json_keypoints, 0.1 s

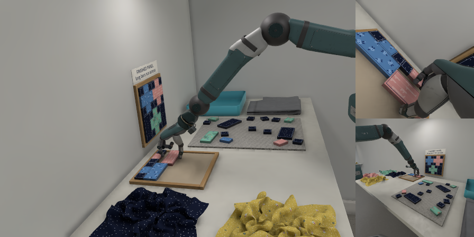R 731 -248 27, 6 -7 -100, 95 -30 8, 36, tips 15 11 125, 15 81 125, 6 44 74. Base. Camera 685 837 518, 0 -95 -30, -99 3 -10
{"arm": {"points": [723.8, -239.0, 146.7, 704.3, -239.4, 25.0, 757.5, -256.3, 29.4], "thumb": [15.4, 11.5, 124.6], "index": [15.1, 81.4, 125.3], "middle": [6.0, 43.6, 73.7]}, "base": [0.0, 0.0, 0.000]}

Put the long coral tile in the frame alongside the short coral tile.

{"arm": {"points": [706.9, -231.7, 149.3, 703.2, -238.4, 26.3, 755.7, -255.0, 38.6], "thumb": [15.3, 11.6, 124.6], "index": [15.1, 81.5, 125.3], "middle": [6.0, 43.7, 74.1]}}
